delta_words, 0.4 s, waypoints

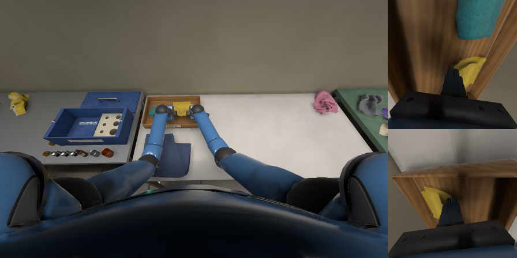R -22 781 575, -19 84 50, 0 51 -86, 2. L -146 781 575, 16 84 51, 0 -52 85, 2. Base. Head 0 60. Camera 826, 0 87 50, 100 0 0

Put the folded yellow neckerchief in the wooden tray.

R down 8 near 9 tipnear 2 close 2 L down 8 near 10 tipnear 3 close 2 B500500500
